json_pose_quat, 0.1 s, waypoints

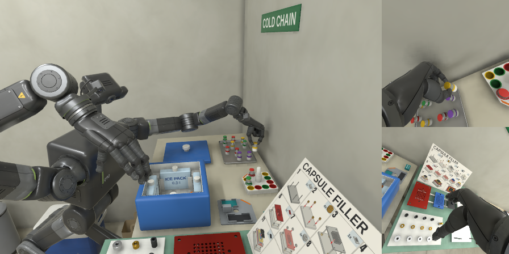R 378 -301 359, 0 0 -100, 100 0 0, 96, tips 15 -12 123, 21 106 124, 4 106 125, -13 107 122, -28 104 102. L 657 383 125, 0 0 -100, -90 -44 0, 7, tips 15 -30 124, 15 -61 125, 7 -44 67, -10 -40 59, -21 -40 53. Base. Camera 661 -688 628, -27 89 -36, 96 27 -6
{"right": {"position": [0.378, -0.301, 0.359], "rotation": [0.000, -0.708, -0.706, 0.001], "gripper": 0.096, "thumb": [0.015, -0.012, 0.123], "index": [0.021, 0.106, 0.124], "middle": [0.004, 0.106, 0.125], "ring": [-0.013, 0.107, 0.122], "little": [-0.028, 0.104, 0.102]}, "left": {"position": [0.657, 0.383, 0.125], "rotation": [0.000, -0.847, 0.531, -0.001], "gripper": 0.007, "thumb": [0.015, -0.030, 0.124], "index": [0.015, -0.061, 0.125], "middle": [0.007, -0.044, 0.067], "ring": [-0.010, -0.040, 0.059], "little": [-0.021, -0.040, 0.053]}, "base": [0.000, 0.000, 0.000]}

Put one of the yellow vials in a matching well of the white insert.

{"right": {"position": [0.378, -0.302, 0.359], "rotation": [0.001, -0.707, -0.707, 0.000]}, "left": {"position": [0.700, 0.287, 0.095], "rotation": [0.003, -0.923, 0.385, 0.001], "gripper": 0.000, "thumb": [0.016, -0.040, 0.121], "index": [0.017, -0.051, 0.122], "middle": [0.007, -0.045, 0.063], "ring": [-0.010, -0.042, 0.056], "little": [-0.021, -0.041, 0.051]}}
